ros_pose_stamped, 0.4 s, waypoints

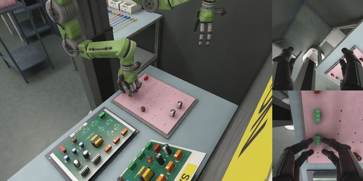R 345 -136 21, -1 0 -100, 100 6 -1, 23, tips 19 -19 146, 18 19 146, -18 19 146, -18 -19 146. L 473 295 191, 0 0 -100, 64 -77 0, 126, tips 18 74 147, 18 -74 147, -18 -74 147, -18 74 147. Base. Camera 829 -576 682, -49 50 -71, 73 68 -3
right_pose: {position: {x: 0.3446, y: -0.1362, z: 0.0214}, orientation: {x: -0.685, y: -0.728, z: 0.002, w: 0.003}}
right_gripper: {position: 0.0227}
right_thumb: {thumb_x: 0.0186, thumb_y: -0.0195, thumb_z: 0.1463}
right_index: {index_x: 0.0184, index_y: 0.0192, index_z: 0.1464}
right_middle: {middle_x: -0.0184, middle_y: 0.0191, middle_z: 0.1465}
right_ring: {ring_x: -0.0184, ring_y: -0.0191, ring_z: 0.1463}
left_pose: {position: {x: 0.4726, y: 0.2946, z: 0.1913}, orientation: {x: 0.940, y: 0.342, z: 0.000, w: 0.001}}
left_gripper: {position: 0.1261}
left_thumb: {thumb_x: 0.0184, thumb_y: 0.0740, thumb_z: 0.1466}
left_index: {index_x: 0.0184, index_y: -0.0741, index_z: 0.1465}
left_middle: {middle_x: -0.0184, middle_y: -0.0741, middle_z: 0.1465}
left_ring: {ring_x: -0.0184, ring_y: 0.0741, ring_z: 0.1465}
base: {forward: 0.0000, left: 0.0000, turn_left: 0.000}

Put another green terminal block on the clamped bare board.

right_pose: {position: {x: 0.3444, y: -0.1357, z: 0.0187}, orientation: {x: -0.685, y: -0.728, z: 0.001, w: 0.002}}
right_gripper: {position: 0.0183}
right_thumb: {thumb_x: 0.0186, thumb_y: -0.0165, thumb_z: 0.1463}
right_index: {index_x: 0.0184, index_y: 0.0157, index_z: 0.1464}
right_middle: {middle_x: -0.0184, middle_y: 0.0155, middle_z: 0.1464}
right_ring: {ring_x: -0.0184, ring_y: -0.0161, ring_z: 0.1463}
left_pose: {position: {x: 0.4723, y: 0.2946, z: 0.1914}, orientation: {x: 0.940, y: 0.342, z: 0.000, w: 0.001}}
